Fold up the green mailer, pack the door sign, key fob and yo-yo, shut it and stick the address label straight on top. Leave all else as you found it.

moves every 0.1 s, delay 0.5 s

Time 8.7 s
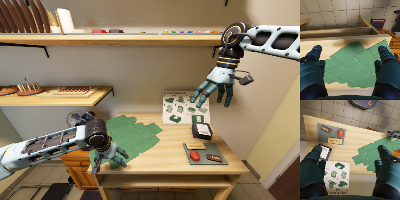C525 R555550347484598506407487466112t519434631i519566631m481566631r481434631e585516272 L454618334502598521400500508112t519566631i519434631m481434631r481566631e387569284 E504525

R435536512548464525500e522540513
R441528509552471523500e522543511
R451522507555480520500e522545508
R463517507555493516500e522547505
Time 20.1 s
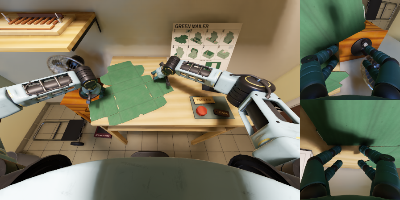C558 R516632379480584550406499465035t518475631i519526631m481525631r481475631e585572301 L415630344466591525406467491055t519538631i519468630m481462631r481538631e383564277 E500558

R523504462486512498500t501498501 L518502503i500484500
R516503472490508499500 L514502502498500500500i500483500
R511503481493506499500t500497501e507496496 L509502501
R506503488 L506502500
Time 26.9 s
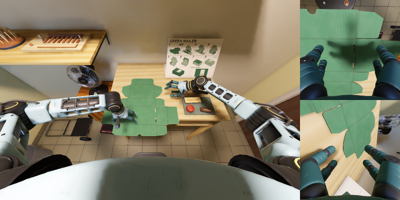C558 R534651366423556530449417521060t518462631i519538631m481538631r481462631e597593281 L463656308500600503400500500110t519563631i519437631m481437631r481563631e393581283 E500558

R492503501501500502500 L504511495
R494502501 L502510498
R495502501 L501509499
R496501500 L500509499
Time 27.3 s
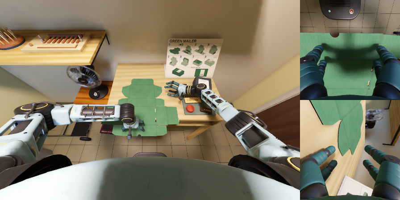C558 R533656371416540537464408516060t518462631i519538631m481538631r481462631e587600281 L474664299500600500400500500110t519563631i519437631m481437631r481563631e401589285 E500558

R497500499501499500500 L499508499
R497499499 L499508499
L500506499
hold
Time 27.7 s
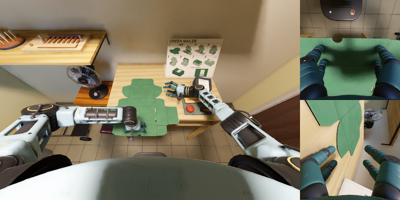C558 R530657371415538537465407516060t518462631i519538631m481538631r481462631e584601282 L475667298500600500400500500110t519563631i519437631m481437631r481563631e403591285 E500558

L500501499
hold
hold
R489500499501499500500
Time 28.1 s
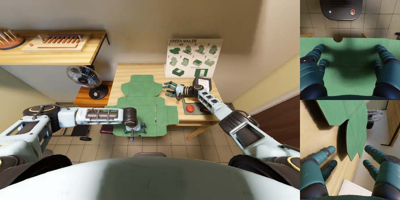C558 R530657371415537537465407515060t518462631i519538631m481538631r481462631e583601283 L475670298500600500400500500110t519563631i519437631m481437631r481563631e403591285 E500558

R477500499502499499500
R469500499502499499500
R467500499502499499500 Lr500499500
R466499499e488501505
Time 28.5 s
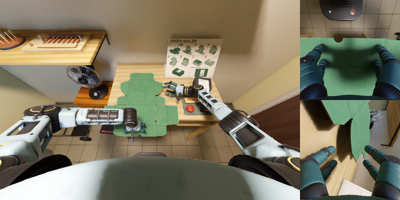C558 R530657372415538537465407514060t518462631i519538631m481538631r481462631e583601283 L475670298500600500400500500110t519563631i519437631m481437631r481563631e403592285 E500558

R467499499e488500505
R472499499 L500499500
R479499498 L500497500
R486499498 L500493502
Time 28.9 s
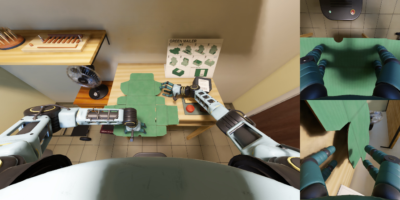C558 R521657372415537536464407512060t518462631i519538631m481538631r481462631e580602284 L475670298500600500400500500110t519563631i519437631m481437631r481563631e403592285 E500558

L500488504501500500500
L500482509505500500500
L500478516511500500500
L500478530519500500500
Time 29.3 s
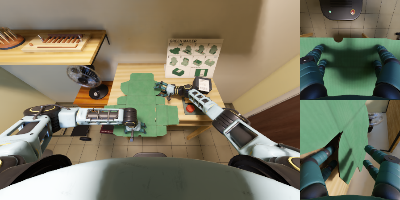C558 R512657372415537536464407512060t518462631i519538631m481538631r481462631e577602285 L475670298500600500400500500110t519563631i519437631m481437631r481563631e403591285 E500558

Rt501500500 L501480544526500500500
L502485553529500500500e503494507
L504491555529500500500e507497507
L503501544523500500500
